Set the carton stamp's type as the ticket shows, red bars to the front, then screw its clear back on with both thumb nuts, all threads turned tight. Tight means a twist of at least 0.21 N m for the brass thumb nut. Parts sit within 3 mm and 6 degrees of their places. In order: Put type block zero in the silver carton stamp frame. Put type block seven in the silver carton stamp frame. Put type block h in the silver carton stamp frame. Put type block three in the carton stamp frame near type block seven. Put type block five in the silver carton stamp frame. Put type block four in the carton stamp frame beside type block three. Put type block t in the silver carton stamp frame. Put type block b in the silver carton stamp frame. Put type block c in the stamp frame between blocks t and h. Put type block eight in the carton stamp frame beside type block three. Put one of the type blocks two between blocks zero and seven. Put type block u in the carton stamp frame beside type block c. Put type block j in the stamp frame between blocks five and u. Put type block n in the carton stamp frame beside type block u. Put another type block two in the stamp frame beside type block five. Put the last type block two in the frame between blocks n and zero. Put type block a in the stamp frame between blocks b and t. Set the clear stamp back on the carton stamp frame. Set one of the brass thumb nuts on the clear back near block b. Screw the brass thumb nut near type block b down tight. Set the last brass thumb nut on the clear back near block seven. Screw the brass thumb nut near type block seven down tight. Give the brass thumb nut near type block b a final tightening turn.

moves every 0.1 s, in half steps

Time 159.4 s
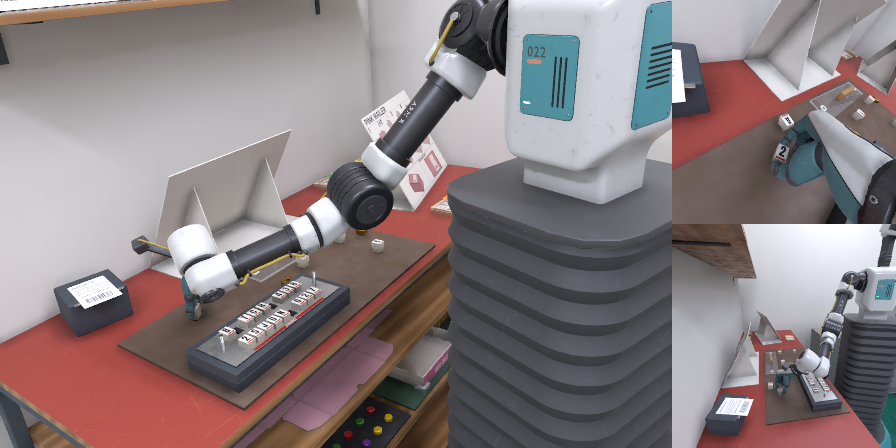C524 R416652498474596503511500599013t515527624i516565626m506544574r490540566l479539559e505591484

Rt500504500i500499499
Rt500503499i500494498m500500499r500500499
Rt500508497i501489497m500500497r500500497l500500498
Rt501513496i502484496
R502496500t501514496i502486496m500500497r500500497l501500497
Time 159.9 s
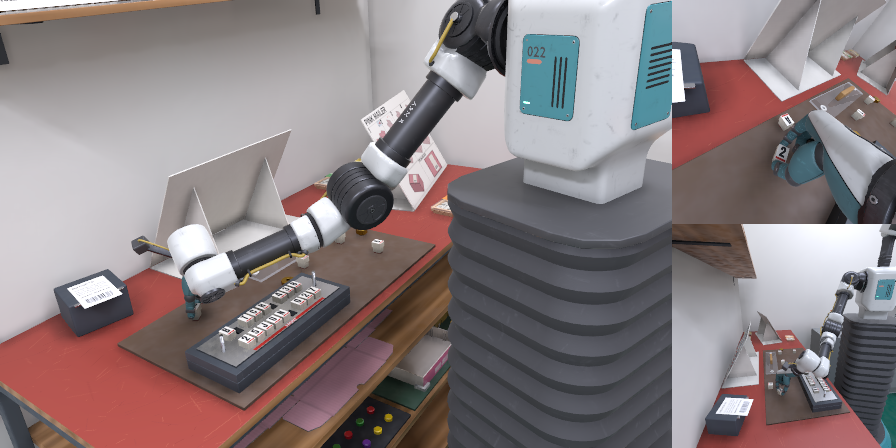C524 R416652498474596503511500599010t515528624i515563625m506544572r490540564l479539558e505591484

R502486500t501515496m500500497r500500497l501501497
R502470500m500500497r500500497
R514458498500494500500m500500497r500500497l500500498
R533454492500482500500m500500497r500500497l500500498
R550454486500472500500
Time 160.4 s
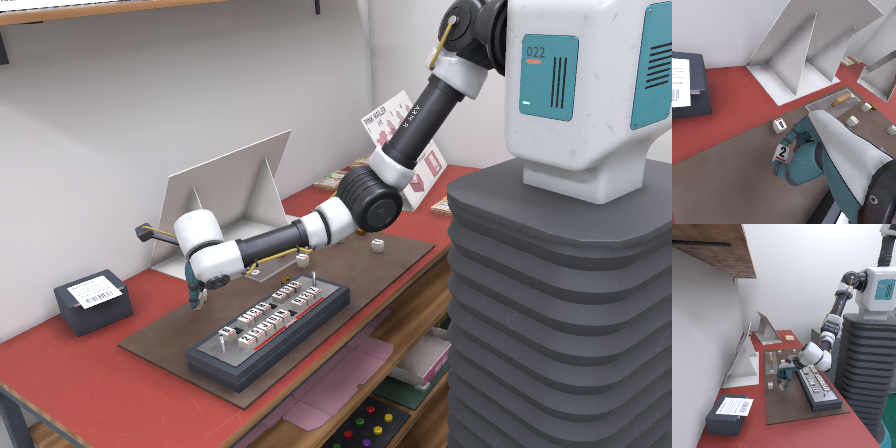C524 R420644497474596501503500600010t515528624i515563625m506544567r490540559l479540554e509595488

R563458482500464500500m500500497r500501497l500501498
R575464477500458500500
R584470476500454500500m500500497l500501498
R596472472500444500500
R609472465500436500500m500501498r499501499l500501499
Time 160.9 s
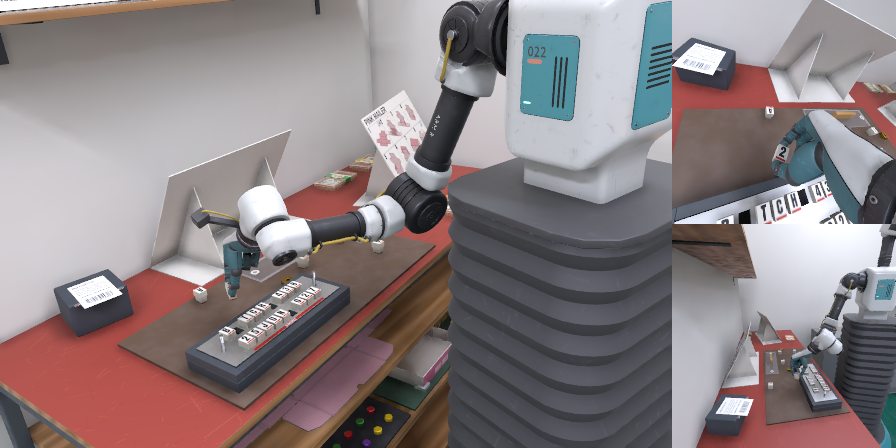C524 R441636490476596490461500592010t515528624i515563625m507544564r490541557l478541552e532604503

R620476463500430500500
R618480462500430500500
R605494467498438500500r500502499
R576514473498454500500
R545528481498472500500
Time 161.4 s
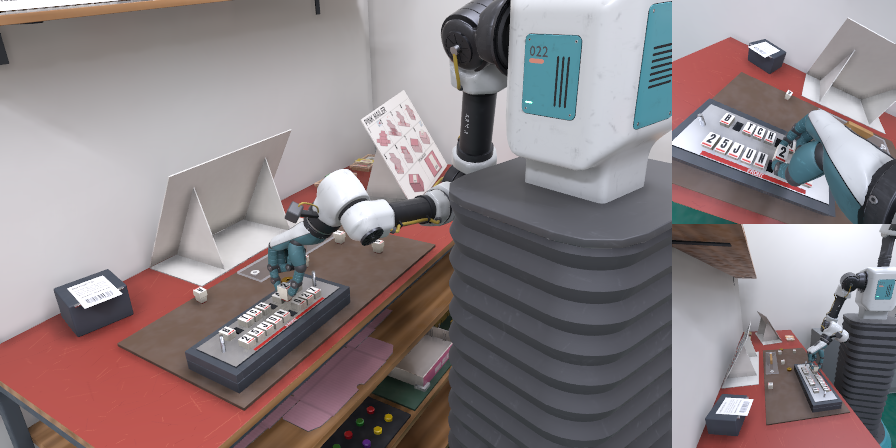C524 R467636482484596479421500561011t515528624i515563625m507545563r490543556l478542551e561604517

R519534490
R502528496
R498516498
hold
R500500498
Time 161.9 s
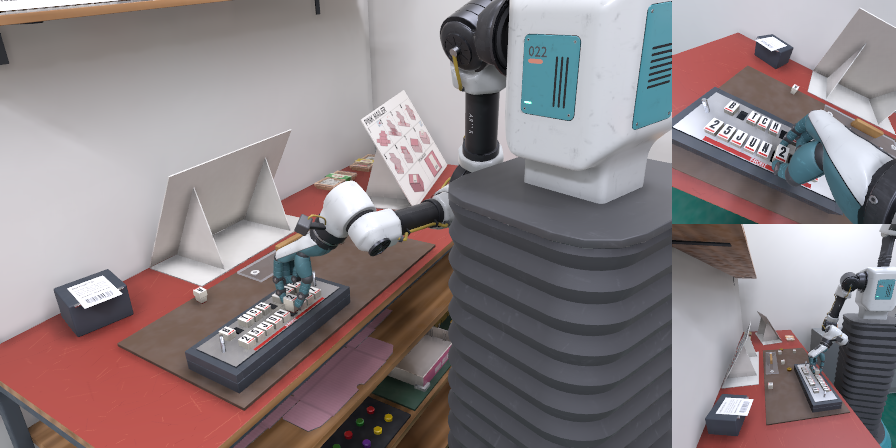C524 R468641482484596478420500559011t515528624i515563625m507545563r490543556l478542551e566604517

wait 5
R499498496
hold
R499498496
hold
hold
hold
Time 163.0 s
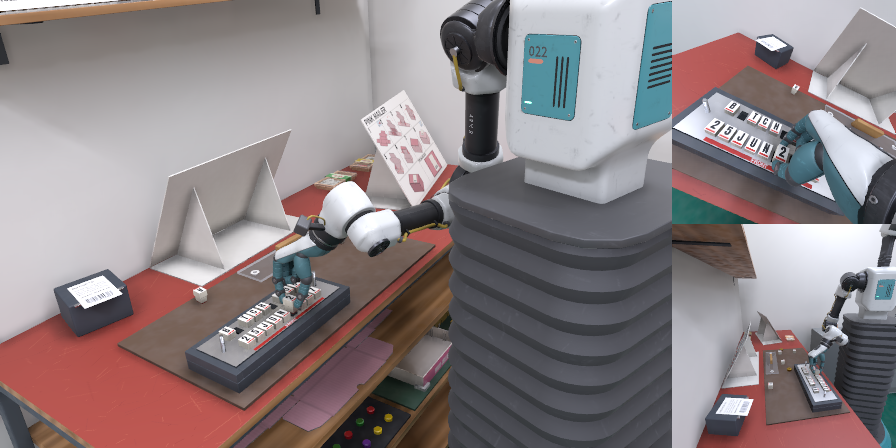C524 R468641481484596478420500559011t515528624i515563625m507545563r490543556l478542551e566604517

R498498498500500498500
R494500497497502494500
R494502497495504493500
R496506498
R500508498
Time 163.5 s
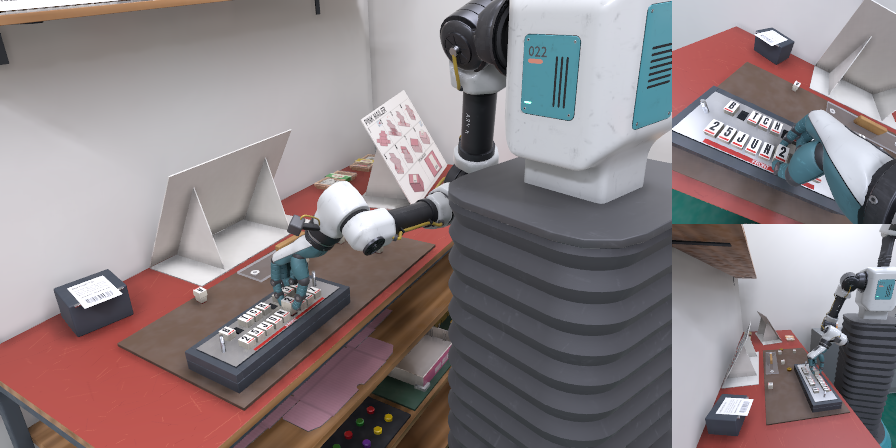C524 R467642481487596476421505561011t515528624i515563625m507545563r490543556l478542551e563604518

R500508498
R502508498
R500508498
R500508496
R500508496
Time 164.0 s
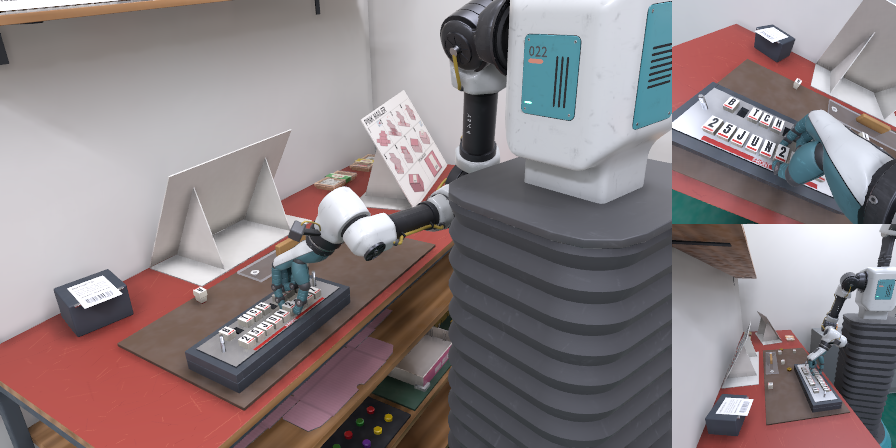C524 R467645481487596476421505561011t514528624i515563625m507545563r490543556l478542551e564604517

R500506498t501507498i501493498
R500498498t501500500i500500501
Rt500498500i500502500
Rt500496500i500504500
Rt500496500i500505499
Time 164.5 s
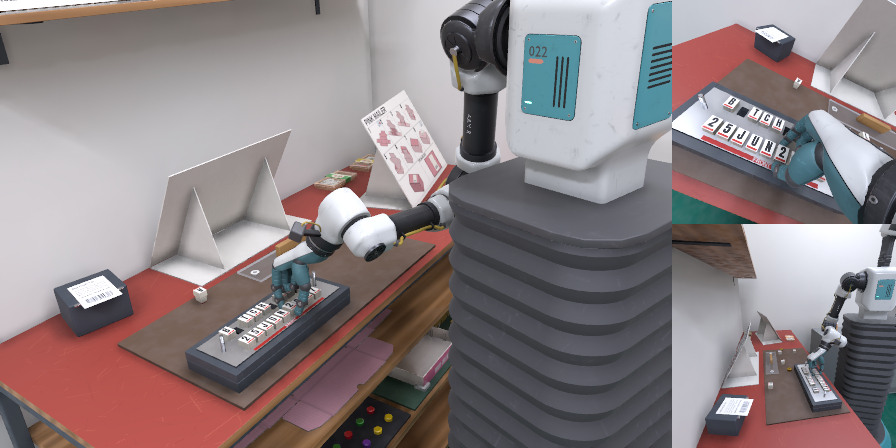C524 R467645481487596476421504561015t514524624i515565625m507545563r490543556l478542551e564604517

hold
Rt501500500
Rt500501500
R500486498i500502501
R498466498t500499500i500504501m500500501
R485462506504500499500t500497500i500504500m500499505r500499502l500500503
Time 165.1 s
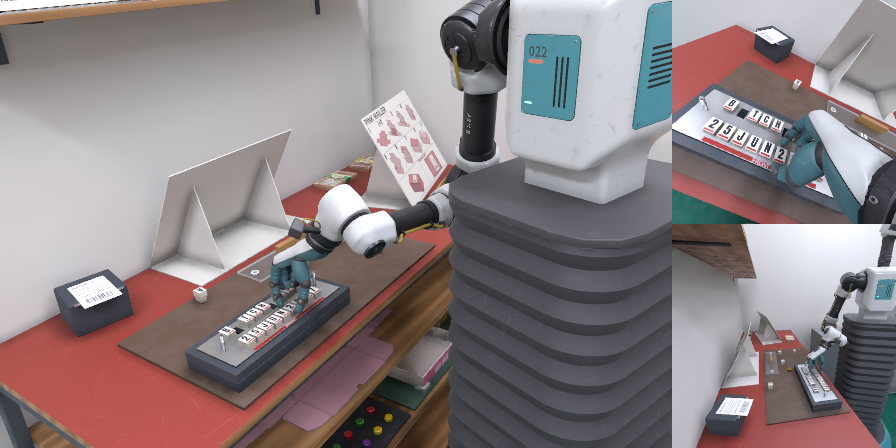C524 R467642481487596476421505561019t515524624i515570626m507545563r490543556l478542551e563604518

R462474517509502495500m500498507r500498506l501498505
R432490532515504490500m500498508r500498504l500499503
R408498545522504485500m500500506r500498506l501498505
R395500553526506483500r500499505
R392500555526506483500m500501502
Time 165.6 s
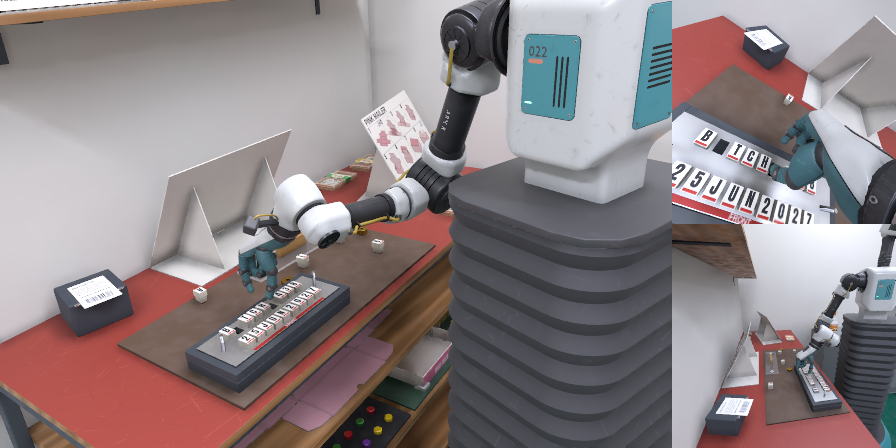C524 R450640492496599490423503564022t515521624i515573625m507543573r490540563l479539558e541602520

R392500555526506483500l500500502
R395502553526506483500r500500501
R399502552526506483500r500500501
R407504547522504485500
R423506539520502488500
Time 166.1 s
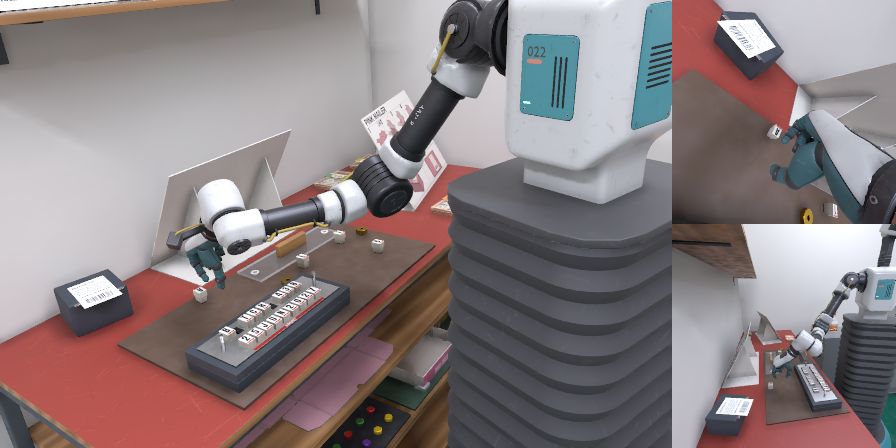C524 R423641507513599511427502568022t515521624i515573625m507544574r490540566l478539560e514595506

R442508531515502492500
R463508520511500495500
R483504508506500499500
R496500501
hold
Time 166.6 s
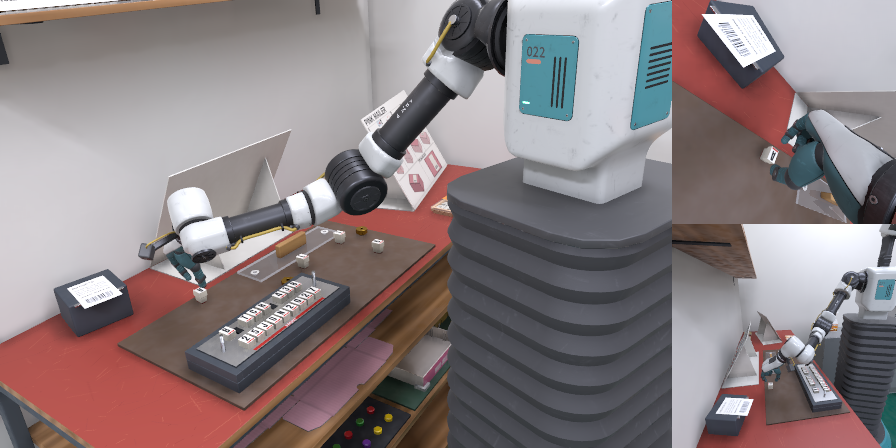C524 R414643512518597519428500569022t515521624i515573625m507544574r490540566l478539560e504590498

hold
hold
hold
R504494500
R506494501
hold
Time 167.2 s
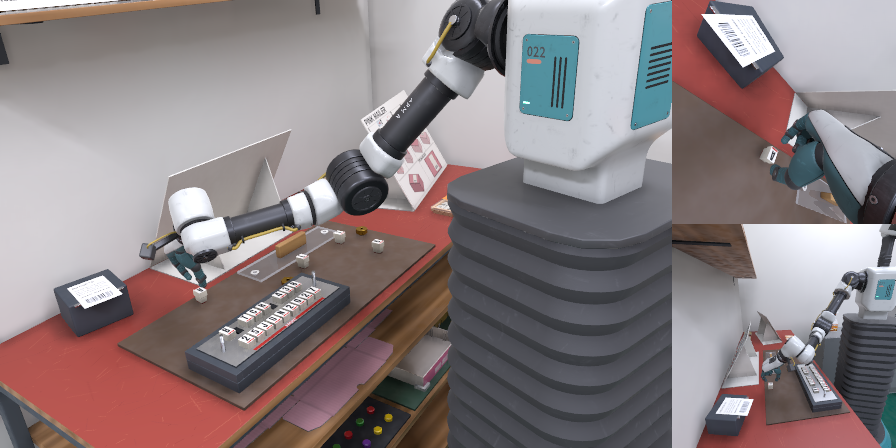C524 R414643513518597519428500569022t515521624i515573625m507544574r490540566l478539560e504590498

hold
hold
R505510509
R506526515
R506534513
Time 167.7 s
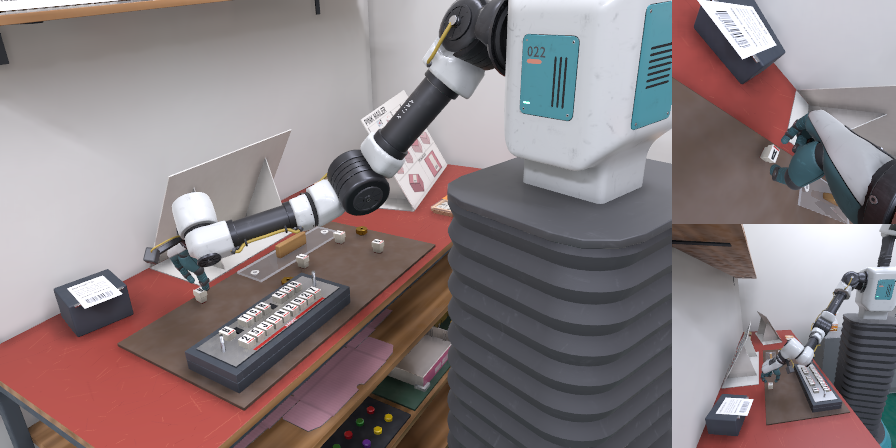C524 R415647515518597519428500569022t515521624i515573625m507544574r490540566l478539560e505591499

R503532504t501505500i500495500
R502524498t501501500i500499500
R502514496t501506499i501495499m500500499r500500499l501500499
Rt500504500i500496500m500500501r500500501l501500500
Rt500503500i500497500r500500501
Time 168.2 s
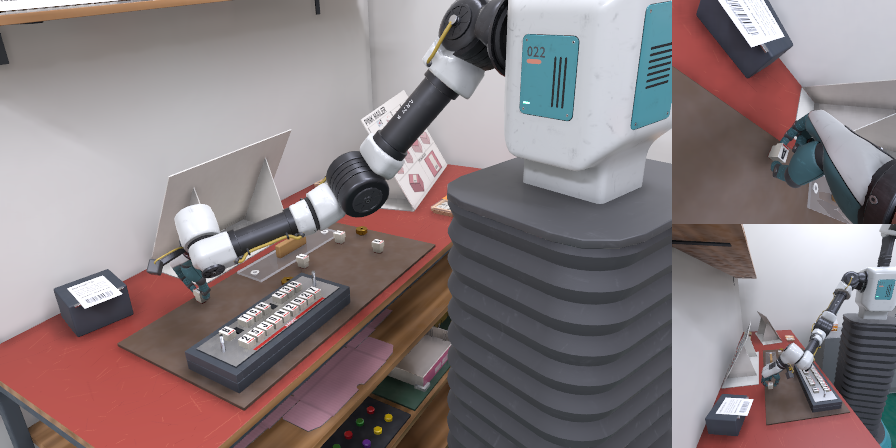C524 R415652515518597519428500569014t515526624i516568625m507544574r490540566l479539559e504590497

Rt499502501i499498501
Rt500503500i500497500
Ri500496500
Rt500503499i500496499r500500499
Rt501508498i501492498m500500497r500500497l500500498
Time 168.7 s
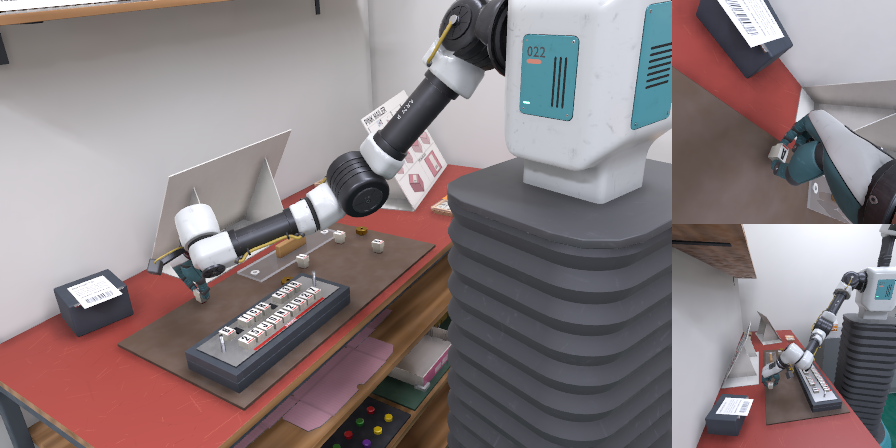C524 R415652515518597519428500569011t515528624i515565625m507544574r490540566l479539560e504591497

Rt501513496i502487496
Rt501514496i502487496m500500497r500500497l500500497
R504488500m500500497r500500497
R504470500m500500497r500500497l501500497
R505462495500488500500m500500497r500500497
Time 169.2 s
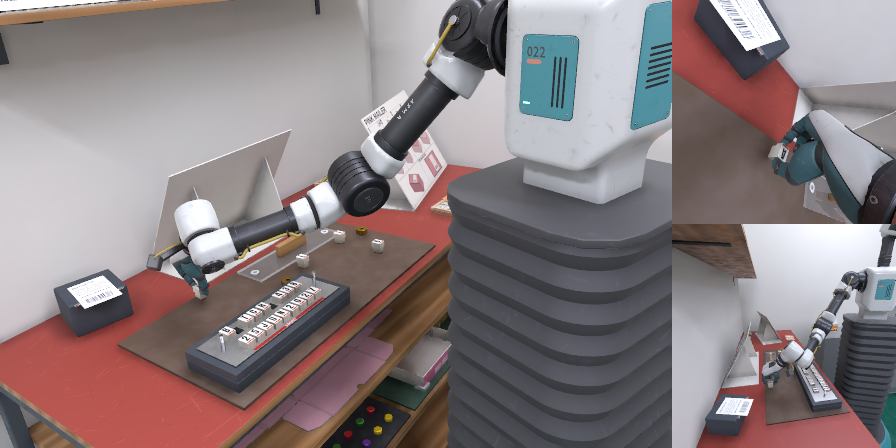C524 R415649515518597519427500568009t515530624i515564625m507544569r490540561l479539555e505591498

R512464483500470500500m500500497r500500497l501501498
R522472472500446500500m500500497l500500498
R529476463500426500500m500500497r500501497l500500498
R534478456500412500500
R536478454500406500500m500500497l500501498
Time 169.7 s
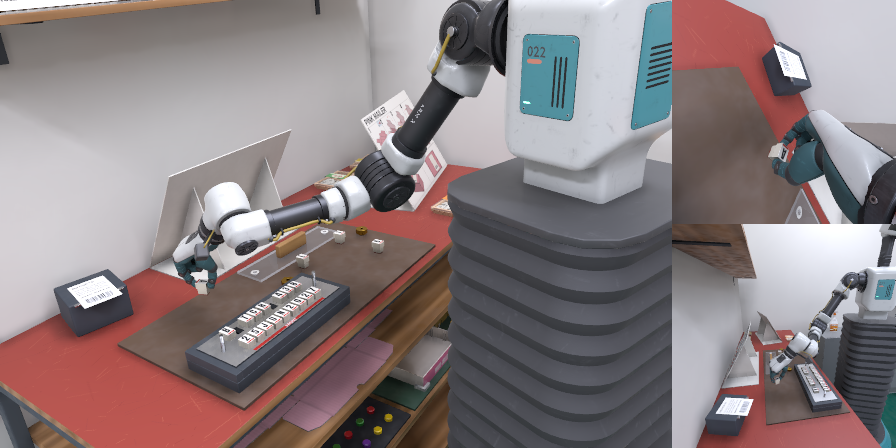C524 R421643507504596526401500516009t515530624i515564625m507544565r490541558l479540553e518596513

R534480454498406500500
R532482454498406500500m500501498r499501499
R532484456498408500500
R532484456498406500500r500501499l500501499
R532484456498408500500
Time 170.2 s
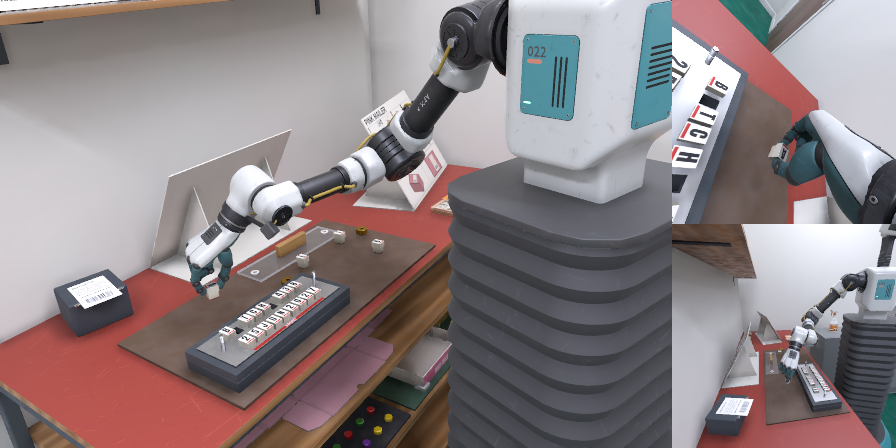C524 R428639495483596521422500438010t515530624i515564625m507545563r490542556l478541551e526588535

R530486457498410498500
R527488459498412498500r499501499
R527486461498414500500
R525488461498416500500
R525488459498412498500
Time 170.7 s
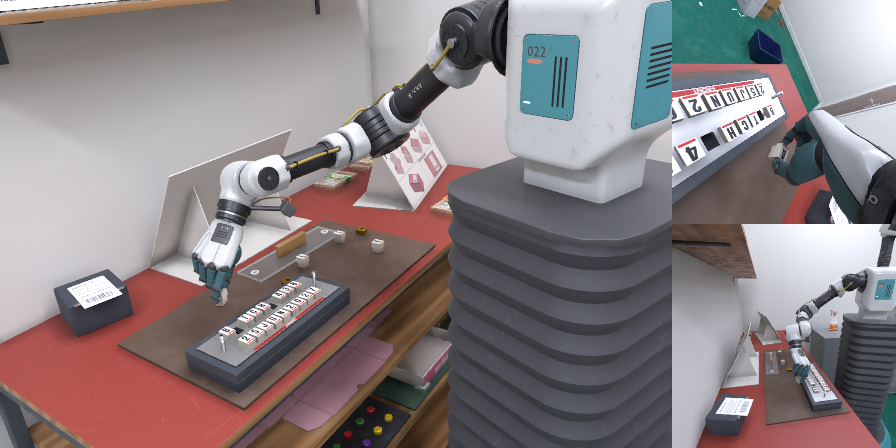C524 R435637484474596504488501401010t515530624i515564625m507545563r489543556l478542551e519577542

R526488457498408498500
R528488457498406498500
R528490457498408498500
R526492457498410498500
R521496460500420498500
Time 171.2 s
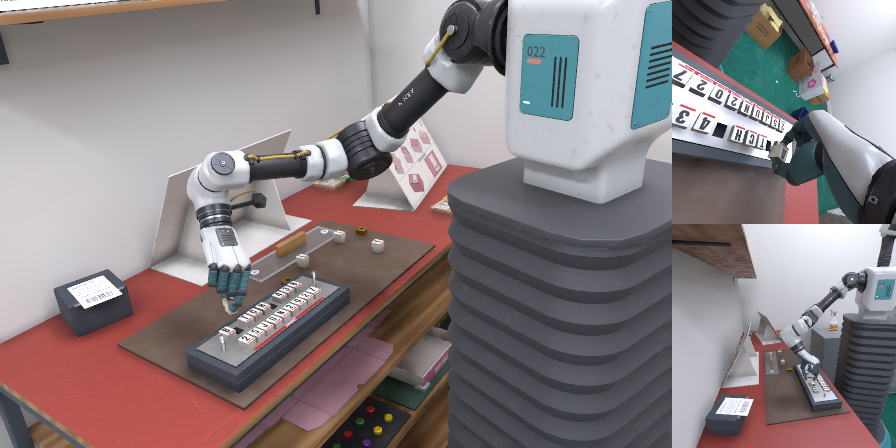C524 R442635473479596483563500423010t515530624i515564625m507545563r489543556l478542551e509583526

R516502470500438498500
R513510479500458498500
R507520491500478500500
R504524497
R502516500
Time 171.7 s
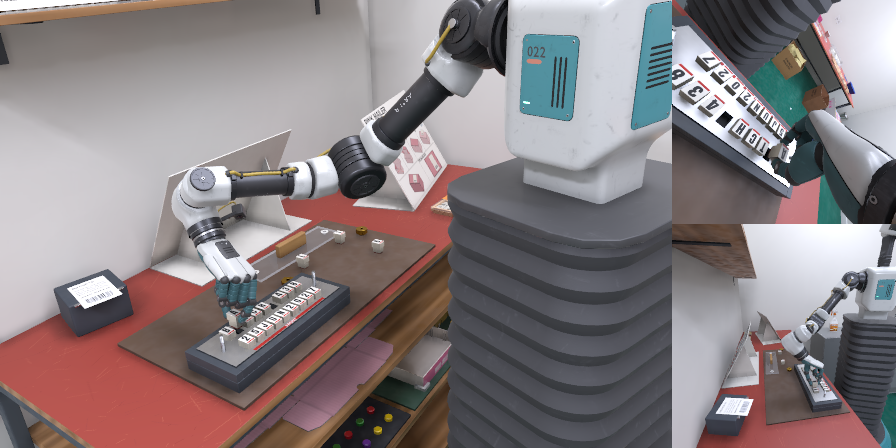C524 R443640469485596478581500442010t515530624i515564625m507545563r489543556l478542551e505587511

R502506498
R502500498
hold
hold
R502498500500500498500
R502500500499500496500
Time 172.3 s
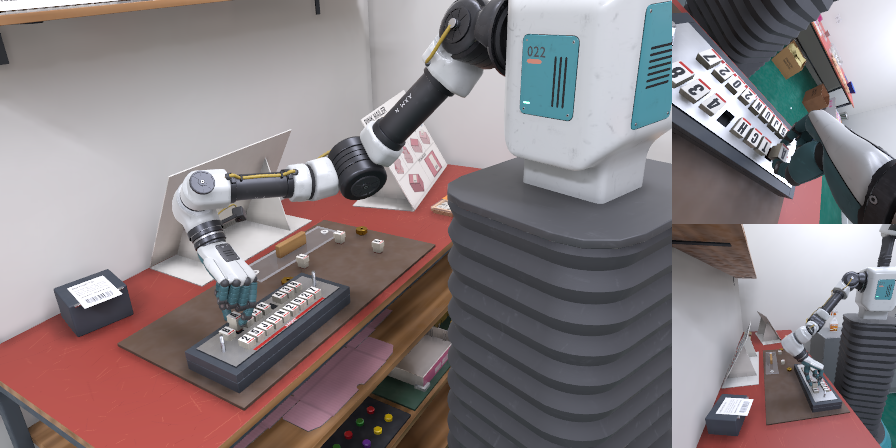C524 R443641469485597478581499442010t515530624i515564625m507545563r489543556l478542551e505587510

R500504500
R500506500
R502508500
R502508500500500500500
R502508498
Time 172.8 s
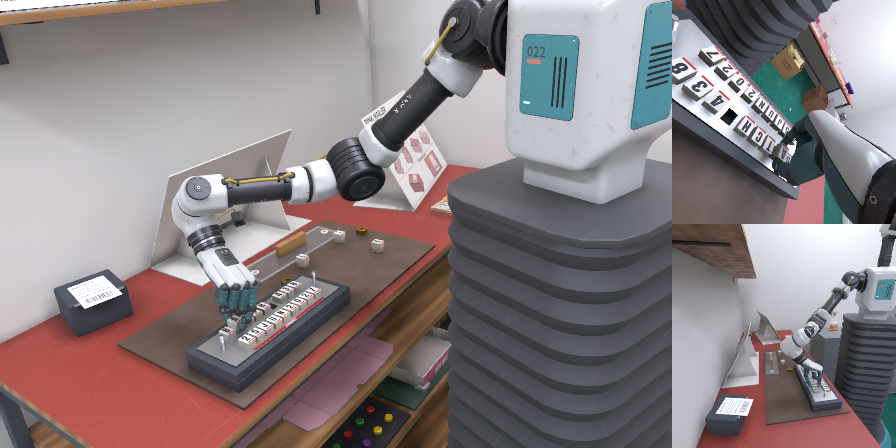C524 R443644469487597478581498442010t515530624i515565625m507545563r489543556l478542551e504587509

R502506498
R502506498t501508498i501491498
Rt500502500i500498500
R502496500t500498500i500501500
Rt500496500i500503500
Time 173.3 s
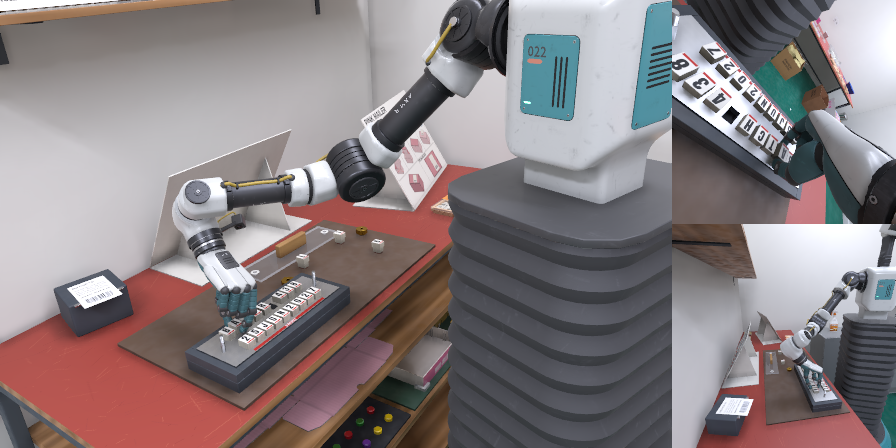C524 R443645469487597478581498442011t515529624i515566626m507545563r489543556l478542551e504587508

hold
hold
R504496499t500498500
Ri500501500m500499503r500499502l500499502
R504494499t500498501m500499506r500499503l500499503
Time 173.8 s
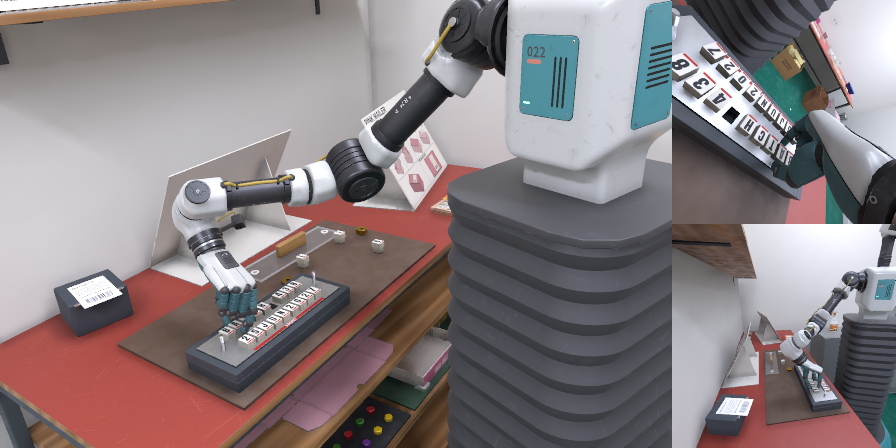C524 R443645469487597478581498442016t515526624i515569625m507545563r490542556l478541551e504588508

R502478498i500501500r500498507l501498506
R502460500i500501500m499500506l500500504
R502454500t500499500m499500506l500500502
R502460500r500500502l500500502
R504476499r500500502
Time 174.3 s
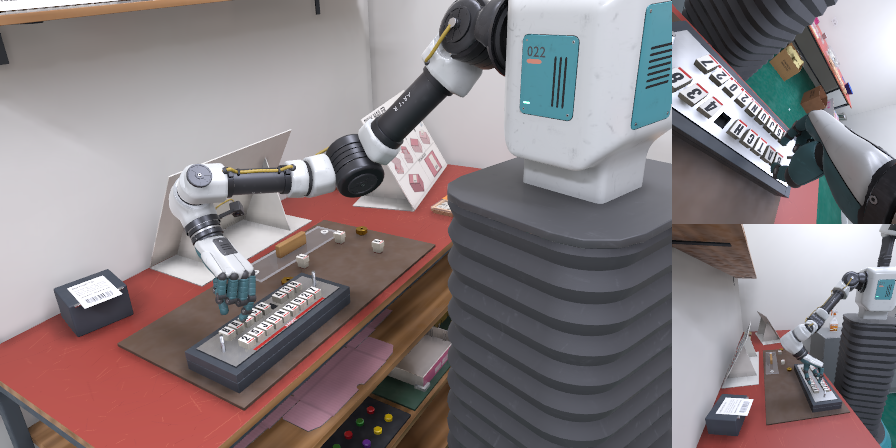C524 R443637469487597478581498442018t515524624i515570625m506543573r490540563l478540556e504586511

R502488498
Rm500500501r500500502l501500502
hold
hold
Rl500499501 B499501495
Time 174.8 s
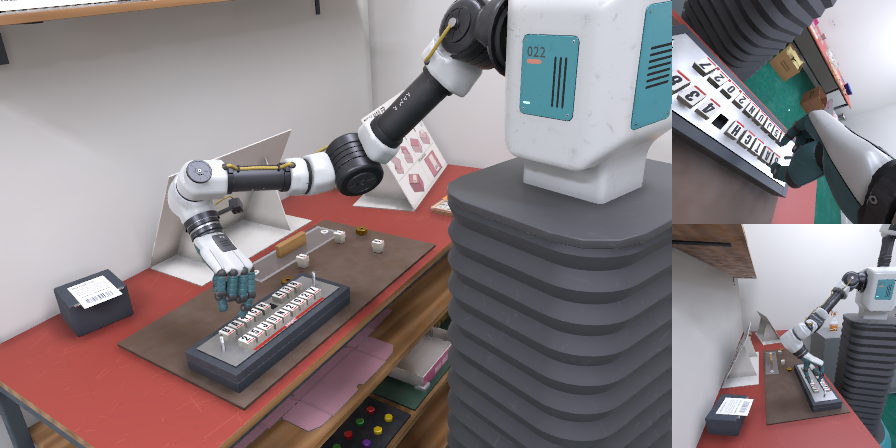C524 R443636469487597478581498442018t515523624i515570625m506543574r490540566l479540559e504586512

B494506482
B489511465
B484516450
B482519440
B481520440
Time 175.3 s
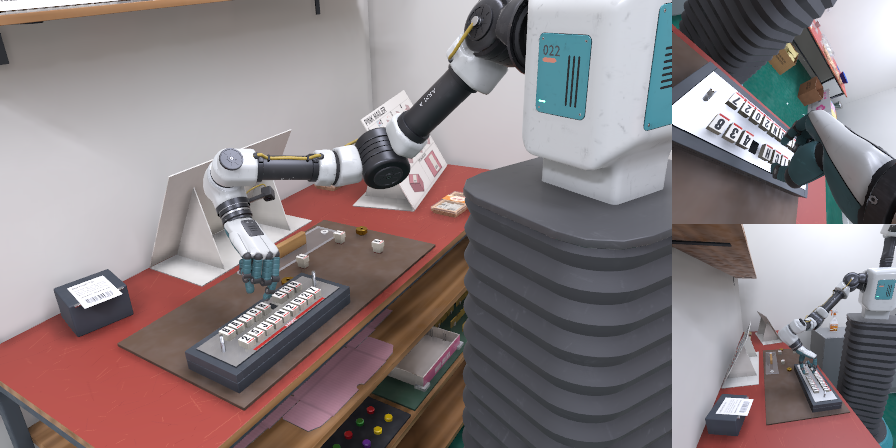C524 R456636487484597480572498431018t515523624i515570625m506543574r490540566l478539560e522586521

R502496498 B484516448
B488512461
B494506480
hold
hold
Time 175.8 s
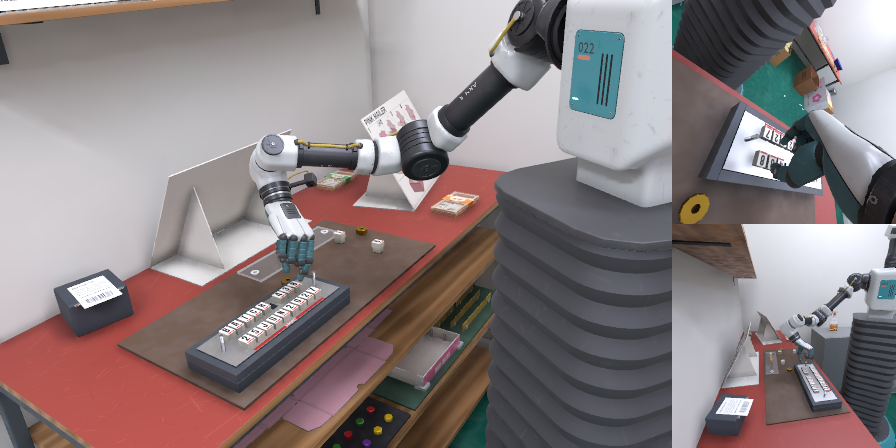C524 R469636500481596482563498423018t515523624i515570625m506543574r490540566l478539560e537586526

hold
hold
hold
Ri500501500
Rt500495501i500507501m500500507
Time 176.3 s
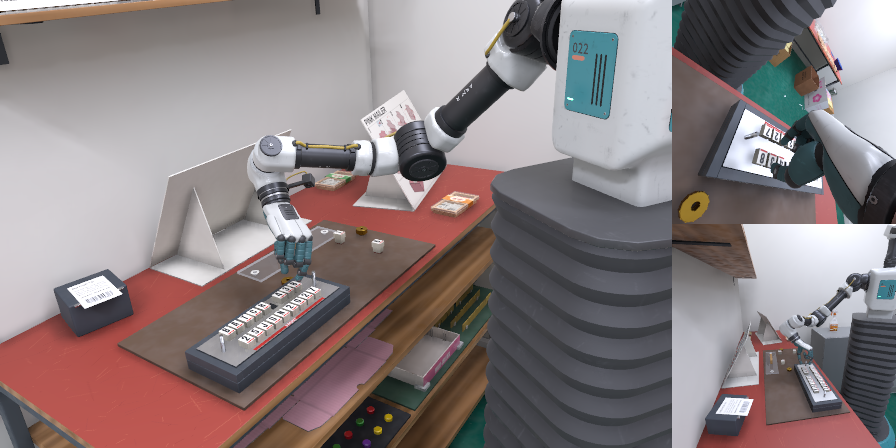C524 R468636500481597482564498423018t515523624i515571625m506543574r490540566l478539560e537586526

Rt500483502i500519502m499504525
Rt500472500i503527500m498528544
Rt500471498i506523499m498552542
Rt500480497i505516497m499553525
Ri506509498m502538507
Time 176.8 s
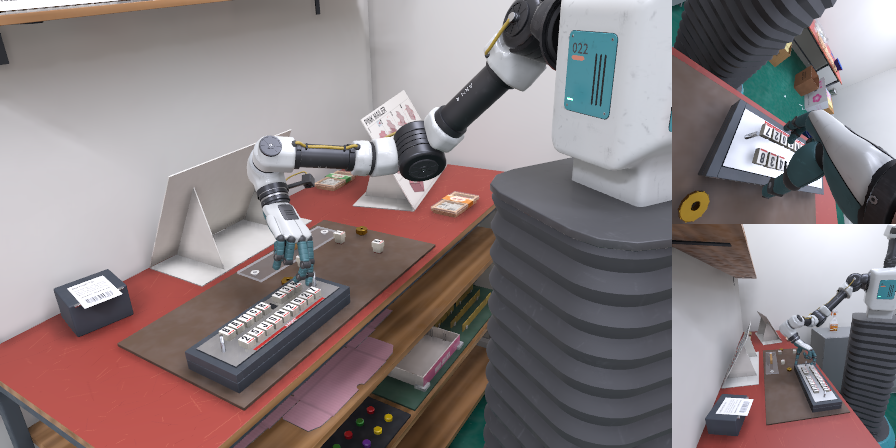C524 R468636500481597482564498423089t515491624i520601626m504588625r490540566l478539560e537586526

Rm502518500
hold
R501496504500506500500t500507501i501489501m501491500
R500494518502524498500t500511501i500488501m501488500
R497494536502546498500t500515501i500487500m500488500
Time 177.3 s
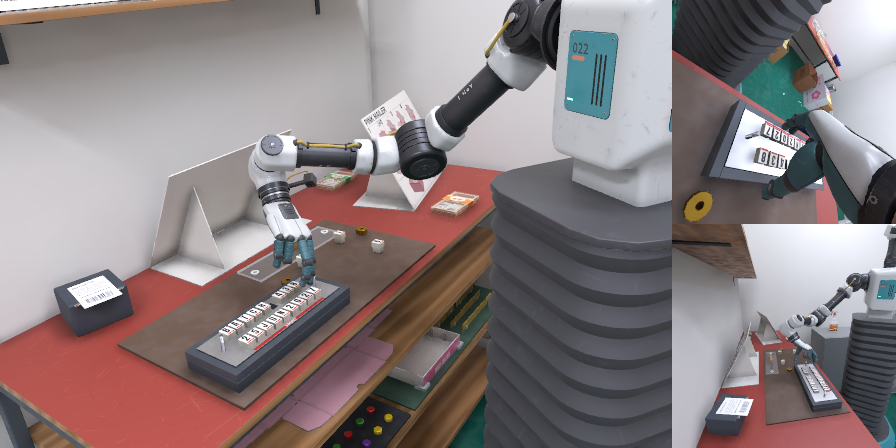C524 R468636502481597484558498419087t515495624i524596626m506597626r490540566l478539560e538585528

R495496554502570496500t500512500i500489500m500488500
R494496566502586496500t500512500i500488500m500488500
R493496572501592494500t500513500i500487500m500488500
R491498569501592494500t500512500i500488500m500488500
R489500569501592494500t500511500i500488500m500488500
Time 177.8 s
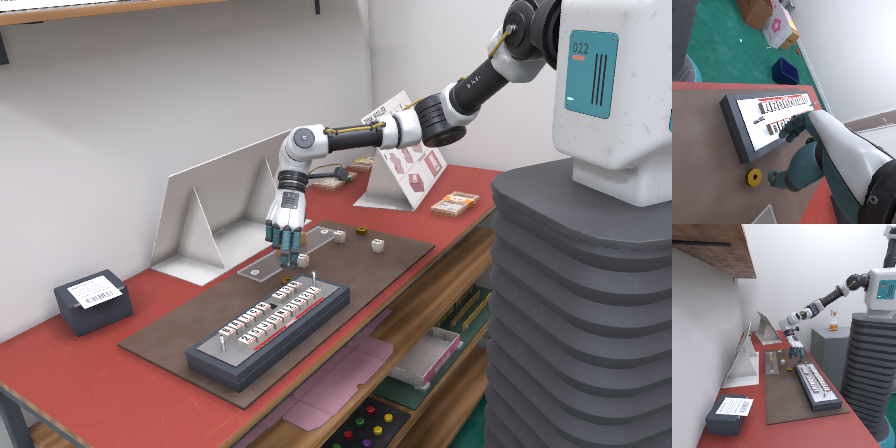C524 R466636519480598501489499401049t515514625i524578625m506579626r490540566l478539560e553575550

R490500567499590496500t500509500i500490500m500488500
R488500567498588498500t500508500i500495500m500494500
R488500563498582498500t500503500i500497500m500496500
R490500561496578498500t500503500
R491500559496578498500t501503499i500497499m500497499l501500499
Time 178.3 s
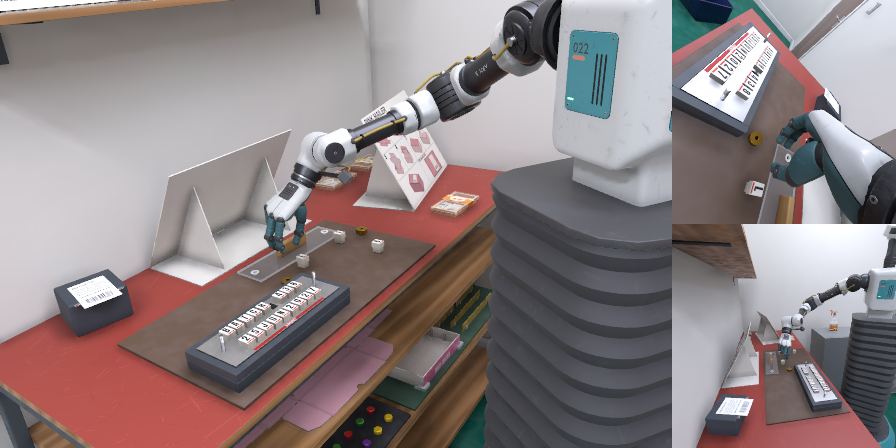C524 R463637537490599510424499435029t515524625i524568625m506568626r490540566l478539560e561565560

R490502561496580498500t500501500i500499500m500499500l501500500
R488504563496582498500t500501500
R489504569496586498500m500501500
R489504571496590500500
R489504575496592500500
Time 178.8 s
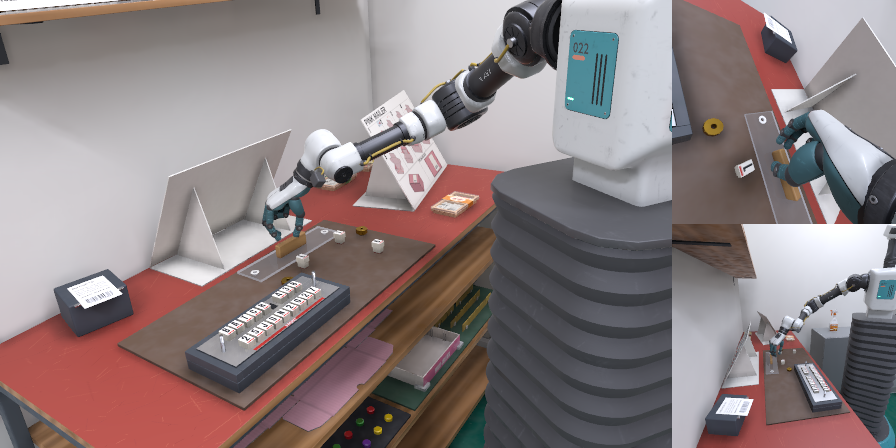C524 R461638554500600509400500503027t515526624i524567625m506567625r490540566l479539560e564571557

R489506571496588500500
R490506563496578501500
R494506546498560502500
R498504528500538500500
R500502514502520500500
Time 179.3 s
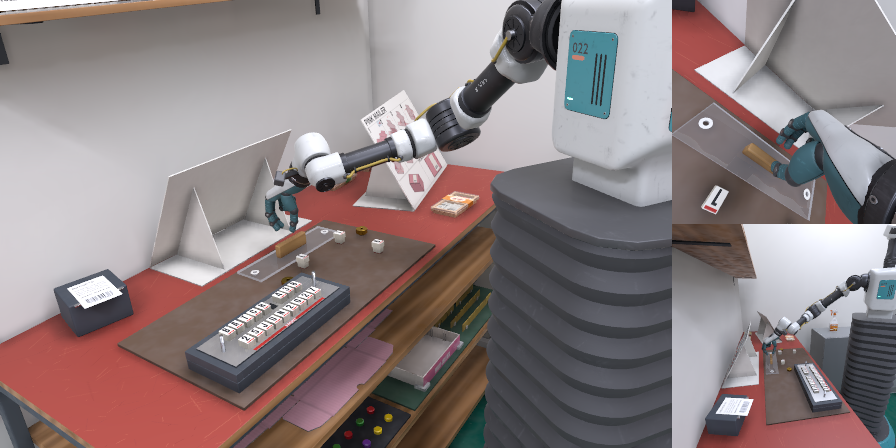C524 R459640568504600503419501559027t515526624i524567625m506568625r490540566l479539560e558579548

R501498504502508500500
R502498500
hold
hold
hold
R511512491
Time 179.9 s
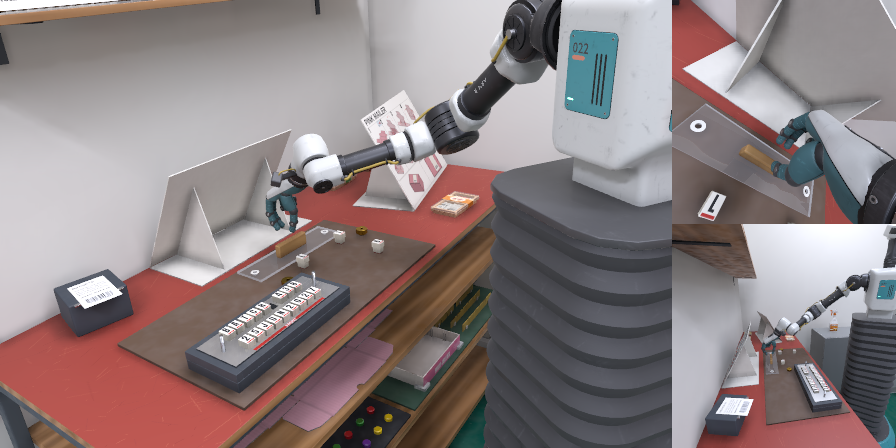C524 R459640569504600504421500561027t515526624i524567625m506568625r490540566l479539560e557580547

R520528486
R520538488
R507534495t500505500i500495500m500494500
R500524498500502500500m500490500
R500514498t500505500i500495500m500495500
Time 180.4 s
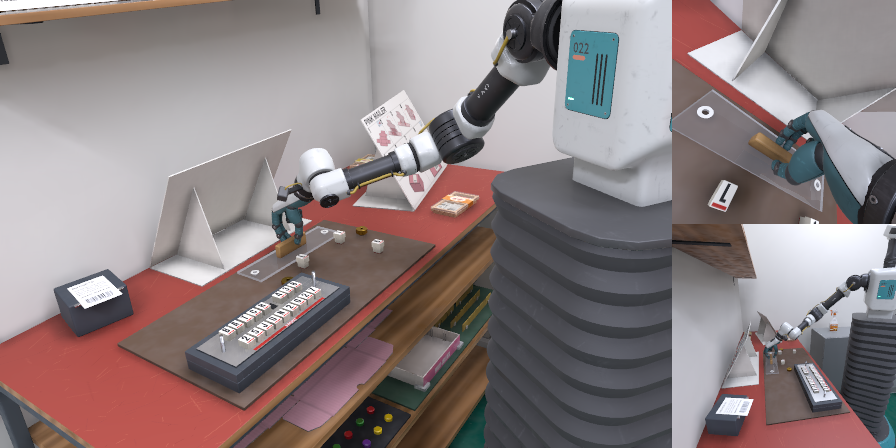C524 R461649567504600504421501562019t515529624i524564626m506563625r490540566l479539560e559585544

Rt500505500i500494500m500501500
Rt500504500
Ri500498500m500499500
Rt501506498i499496498m500495499l500500499
Rt501515494i498491496m499490496r500500497l500500498
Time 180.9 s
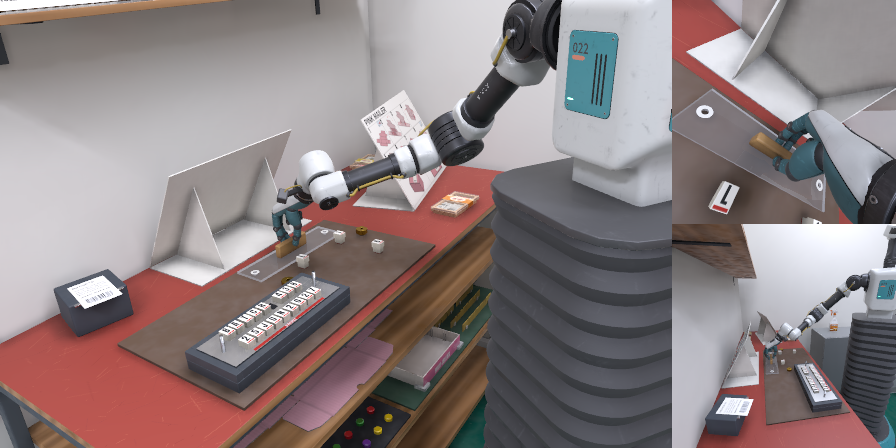C524 R461650567504600504422500562013t515534624i524562626m506563626r490540566l479539560e559585543

Rt502523490i497486494m499487494l501500497
Rr500500497
Ri498487496r500500497l501501497
hold
Rr500500497l500500498
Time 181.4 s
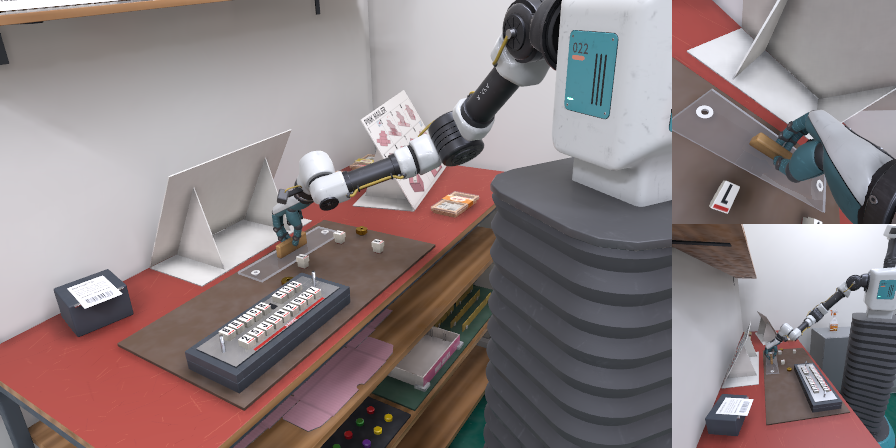C524 R462650567504600504422500562010t515535624i524560625m506561625r490540561l479540555e559585543

Rr500501497l500500498
R500496500
Rr500501497l500501498
hold
hold
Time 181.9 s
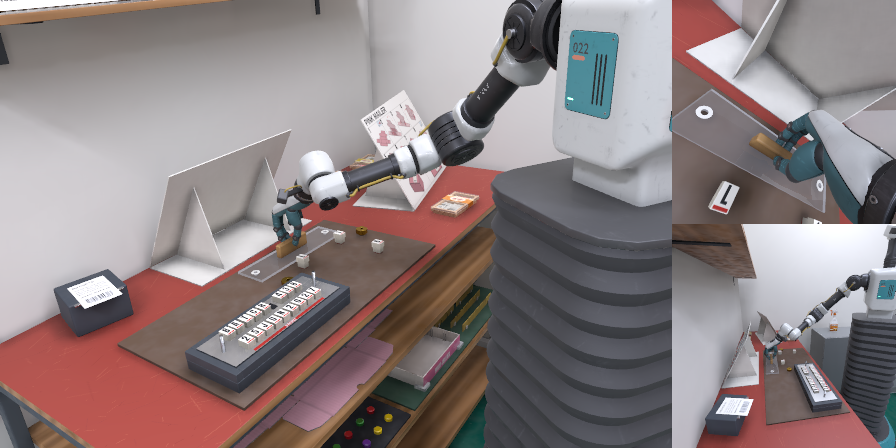C524 R461650567504600504422500562010t515535624i524560625m506560625r490541557l478540552e559585543

R500482498m500490496r500501499l500501499
R500466498
R500442500
R501426494m499489495r500501499l500501499
R500422470
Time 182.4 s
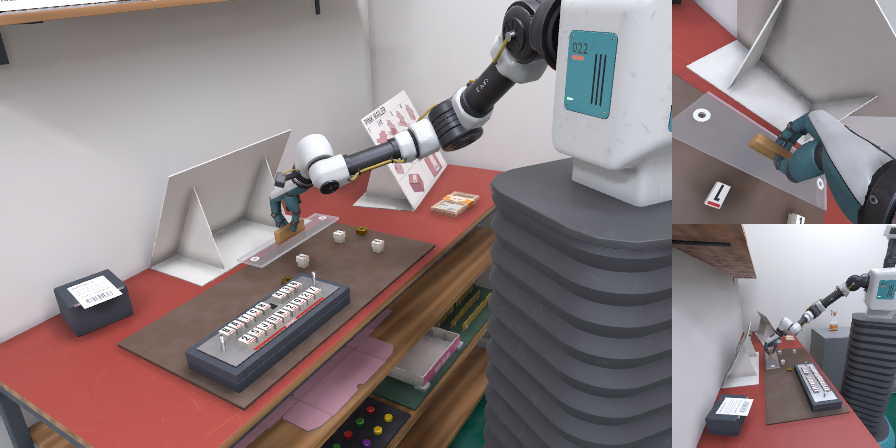C524 R461638567504600504422500562010t515535623i524560626m507561625r490542556l478542551e560579549

R499432441500498500500
R499444409
R498452387
R498462375
R496468372500498500500
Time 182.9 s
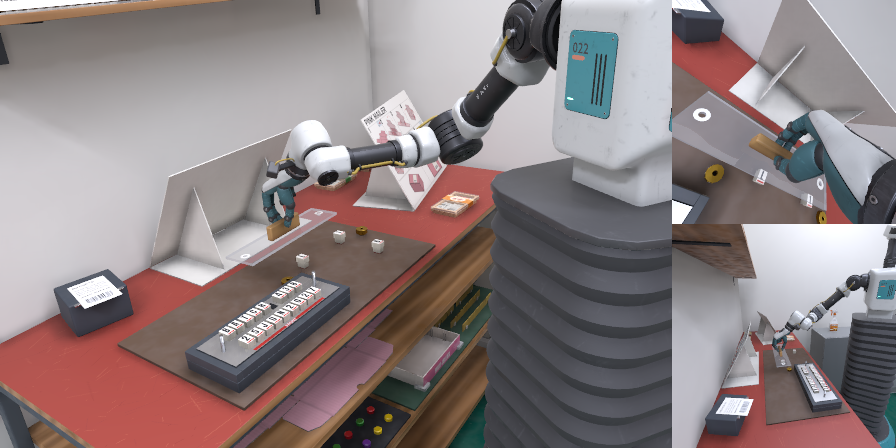C524 R461626542503600504421500561010t515535623i524560626m506561625r490543556l478542551e559584544

R496474374
R498478375
R499484379500498498500
R497486377
R498490375498498500500
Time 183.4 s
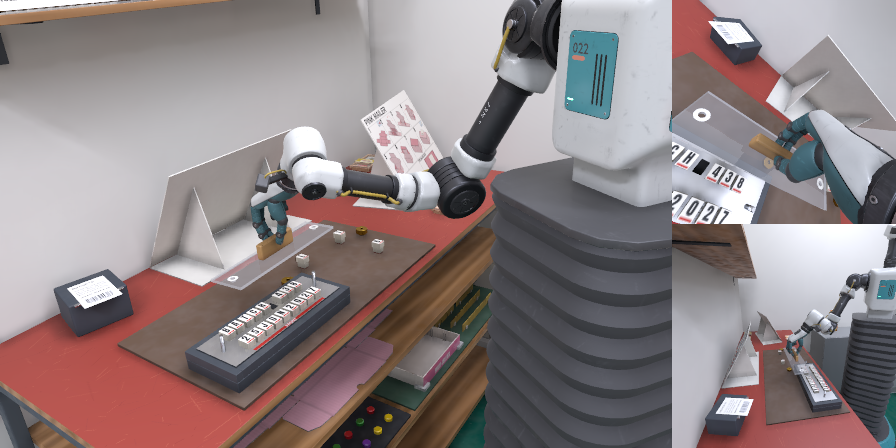C524 R459622510504600504420500560010t515535623i524560626m506561625r490543556l478542551e552601511

R500496375498498500500
R501502383500498500500
R500508391500498500500
R501520415
R501530444
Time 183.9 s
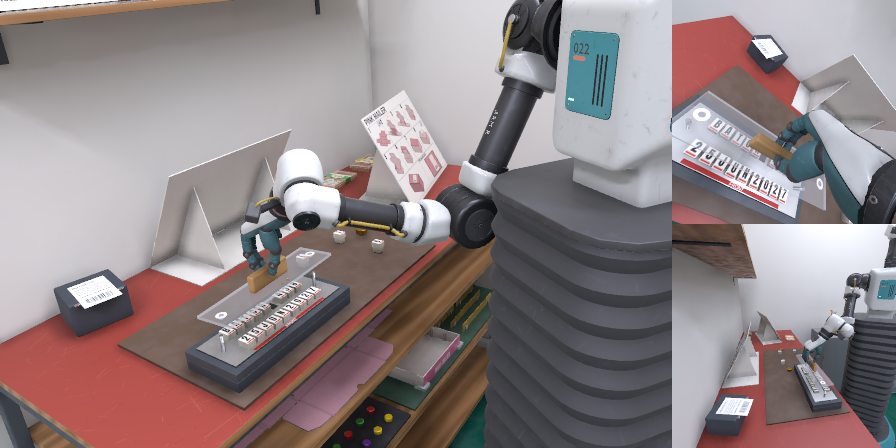C524 R458626483504600504419501559010t515535623i524560626m506561625r490543556l478542551e551603480

R502524472
R501510488
hold
hold
hold
R504498497
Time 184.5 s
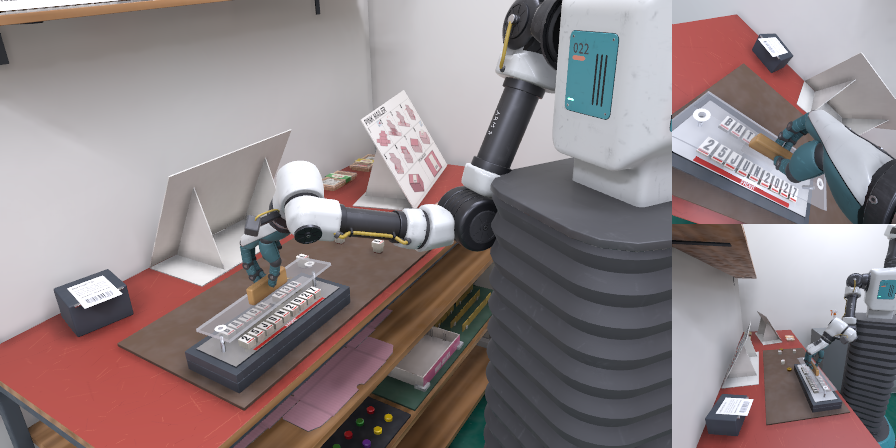C524 R458629481504600504419501559010t515535623i524560626m506561625r490543556l478542551e552603477

R505500495502504502500
R507502493502506502500
R507504491502506502500
R504504497t504522491m499488494
R502504500
